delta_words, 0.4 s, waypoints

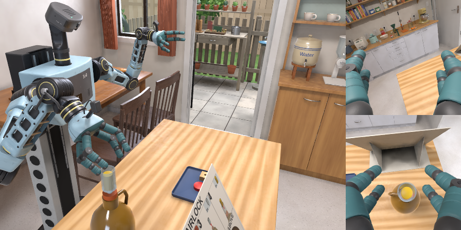R -141 381 539, 66 66 -36, -48 0 -88, 66, tips 19 -41 131, 19 41 131, -19 41 131, -19 -41 131. L 18 239 1366, 80 7 -60, -59 32 -75, 112, tips 19 66 131, 19 -66 131, -19 -66 131, -19 66 131. Base. Camera 1517, 1 43 90, 100 -3 0

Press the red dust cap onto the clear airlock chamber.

R right 60 up 10 away 60 ccw 6 close 4t500501500i500498500m500498500r500502500 L away 1 B500500500
